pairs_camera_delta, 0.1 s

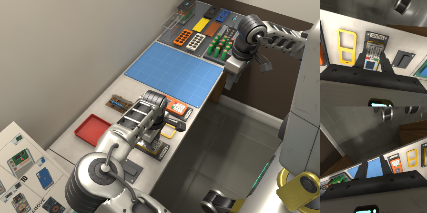R 244 -82 815, -3 61 79, -65 59 -48, 35. L -24 118 812, -3 60 80, -51 68 -53, 38. Base. Camera 759, 3 -61 -79

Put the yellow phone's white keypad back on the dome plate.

R: position x=+0 y=+0 z=+0 | L: position x=-1 y=+4 z=+4 rotation rx=-0.3 ry=-0.3 rz=+0.2 grip=-38 | base forward=+0 left=+0 turn_left=+0.0
